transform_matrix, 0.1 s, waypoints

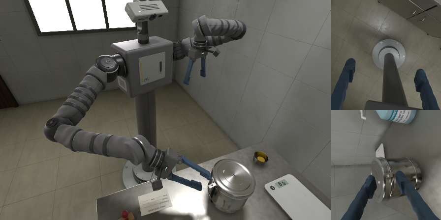R 690 -216 164, 71 57 -41, -15 -45 -88, 42. L 318 123 307, 0 0 -100, 5 -100 0, 124. Camera 855 -529 715, -61 51 -60, 63 78 2
right matrix: 0.691 -0.145 0.708 0.690 -0.684 -0.449 0.575 -0.216 0.235 -0.881 -0.410 0.164; gripper: 0.042
left matrix: 0.999 0.053 -0.001 0.318 0.053 -0.999 -0.002 0.123 -0.001 0.002 -1.000 0.307; gripper: 0.124

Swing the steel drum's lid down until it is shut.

right matrix: 0.691 -0.145 0.708 0.657 -0.681 -0.459 0.571 -0.244 0.243 -0.876 -0.416 0.209; gripper: 0.084
left matrix: 0.999 0.053 -0.001 0.317 0.053 -0.999 -0.002 0.123 -0.001 0.002 -1.000 0.307
